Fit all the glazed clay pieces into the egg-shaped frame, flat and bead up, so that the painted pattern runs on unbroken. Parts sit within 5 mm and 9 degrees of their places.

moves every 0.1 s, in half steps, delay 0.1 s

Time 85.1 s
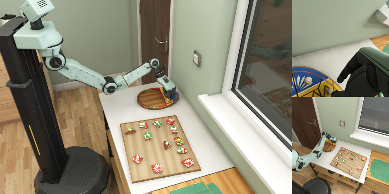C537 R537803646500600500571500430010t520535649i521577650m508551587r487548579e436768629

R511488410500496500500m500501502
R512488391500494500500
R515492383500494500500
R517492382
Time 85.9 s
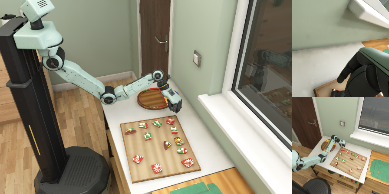C537 R543799599499600500576501435010t520535649i521577650m508552589r487549579e437772606

R516496385500496500500
R514498385500494500500
R513500384499494498500
R515502383499496498500
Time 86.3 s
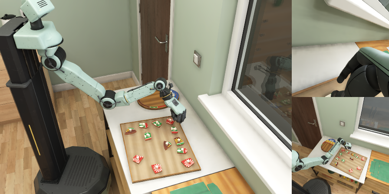C537 R546799573499600500579501438010t520535649i521577650m508552589r487549579e440770593

R515502383499496498500
R515504383499496498500
R516504385499496498500
R514506385499496498500
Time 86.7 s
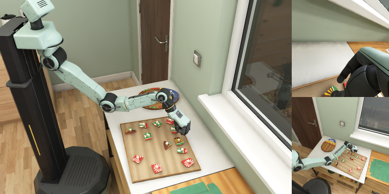C537 R550800547499600500581501441010t520535649i521577650m508552589r487549579e443764580

R513508384499496498500
R514508385499496498500
R513506397499496498500
R512504413499496498500
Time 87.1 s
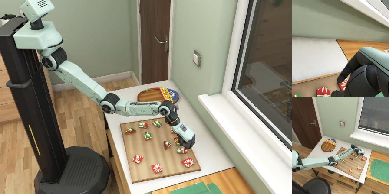C537 R553801521499600500583501444010t520535649i521577650m508552589r487549579e447752566

R510506439
R506508463
R503516483
R502520495
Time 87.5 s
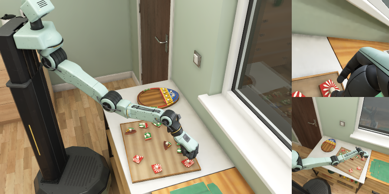C537 R554803509500600500583500445010t520535649i521577650m508552589r487549579e449744560

R501516502
hold
R501502502500498500500
hold
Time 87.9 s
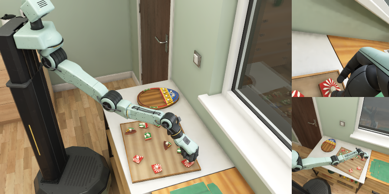C537 R554806509500600500584500445010t520535649i521577650m508552589r487549579e449744560

hold
hold
R498502501
R498506501
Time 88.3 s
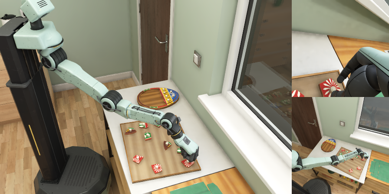C537 R554806509500600500584500446010t520535649i521577650m508552589r487549579e449744560

R501508502
R501508502
R501510502
R500510500
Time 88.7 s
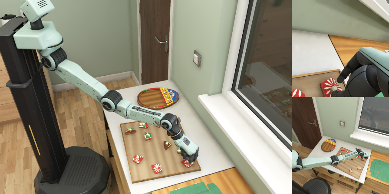C537 R554808509500600500584500446010t520535649i521577650m508552589r487549579e450744560

R500508500
R500508500
R498510501
R500508500
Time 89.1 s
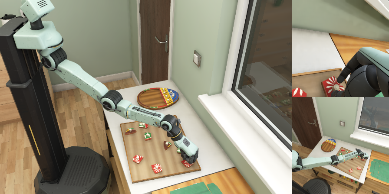C537 R554810509500600500584500446010t520535649i521577650m508552589r487549579e450744560

R500506500
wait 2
Rt500501500i500499500
Rt500504500i501496500
Rt500505500i501495500
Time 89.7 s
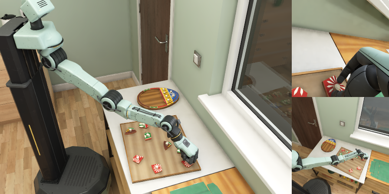C537 R554811509500600500584500446008t520536649i521575650m508552589r487549579e450743560

Ri500495500
Rt499504500i500495500
Rt500504500i500497500
Rt500502499i500497499
